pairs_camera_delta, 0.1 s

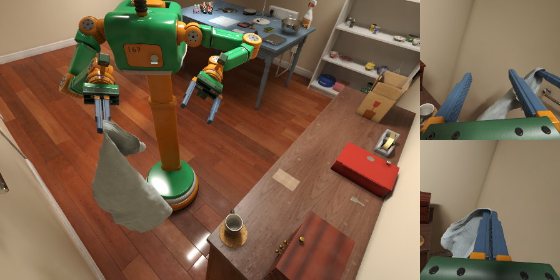R -242 -29 479, 32 76 -57, -89 4 -45, 2. L -33 -76 562, -23 75 -63, -83 -48 -27, 70. Camera 1554, 5 -69 -72

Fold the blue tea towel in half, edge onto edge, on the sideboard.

R: position x=+0 y=+0 z=+0 rotation rx=-0.1 ry=+0.0 rz=-0.1 grip=-2 | L: position x=-30 y=+10 z=+2 rotation rx=-3.6 ry=+8.2 rz=-2.8
